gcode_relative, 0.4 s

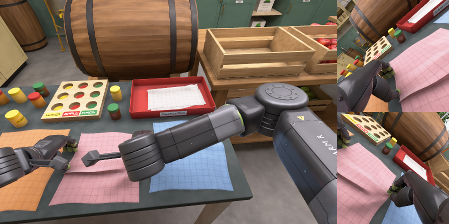R 370 64 49, 0 3 -100, 100 7 1, 0, tips 14 42 123, 23 51 126, 5 46 124, -13 47 122, -28 49 109. L 395 304 18, 10 -3 -99, -99 2 -10, 44, tips 15 -17 124, 21 -76 125, 4 -76 125, -13 -77 122, -27 -79 109. Base. Head -3 42. Camera 113 -2 518, 69 -4 -73, -5 -100 1

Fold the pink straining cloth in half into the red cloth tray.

T1 G91 G1 X-1.0 Y5.5 Z28.6 A0.1 B0.4 C0.5 S0.0
T2 G91 G1 X0.0 Y0.0 Z0.0 A0.0 B0.0 C0.0 S45.6
